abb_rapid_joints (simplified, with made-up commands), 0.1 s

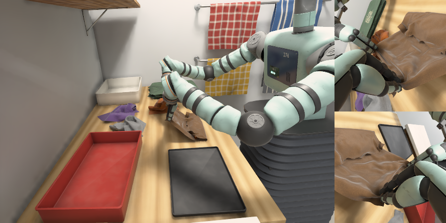R joints 50 40 -21 90 115 -103 -37, 539 -159 882, 23 7 -97, -21 98 2, 0, tips 11 36 104, 19 42 106, 3 36 104. L joints 66 27 -41 83 100 -85 -26, 547 -11 886, 23 -4 -97, 16 99 0, 0, tips 13 -33 105, 18 -42 105, 4 -40 106. Torso joints 211. Base. Camera 585 715 1258, -4 -90 -43, -100 6 -5
T_ROB_R: MoveAbsJ [49.6,39.7,-20.6,89.5,115.0,-103.1,-37.4], v10, fine, tool0;
T_ROB_R: g_MoveTo 0.0;
T_ROB_R: Set_thumb [11.3,35.8,104.3];
T_ROB_R: Set_index [18.7,42.4,105.6];
T_ROB_R: Set_middle [3.5,35.6,103.9];
T_ROB_L: MoveAbsJ [65.8,26.9,-41.3,82.7,100.3,-85.2,-26.4], v10, fine, tool0;
T_ROB_L: g_MoveTo 0.0;
T_ROB_L: Set_thumb [12.6,-32.9,105.3];
T_ROB_L: Set_index [18.0,-41.9,105.3];
T_ROB_L: Set_middle [4.0,-40.0,105.5];
Set_torso [210.9];
Set_base [0.0,0.0,0.0];

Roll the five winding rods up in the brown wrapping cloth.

T_ROB_R: MoveAbsJ [49.7,39.9,-20.7,89.8,115.2,-103.1,-37.2], v20, fine, tool0;
T_ROB_R: Set_thumb [15.7,62.2,90.2];
T_ROB_R: Set_index [15.0,22.2,94.8];
T_ROB_R: Set_middle [4.4,29.5,100.2];
T_ROB_L: MoveAbsJ [66.1,27.0,-41.3,82.8,100.6,-85.3,-26.1], v20, fine, tool0;
T_ROB_L: Set_thumb [15.9,-63.4,90.4];
T_ROB_L: Set_index [15.6,-23.3,95.3];
T_ROB_L: Set_middle [4.2,-30.9,99.9];
Set_base [0.2,0.0,0.0];
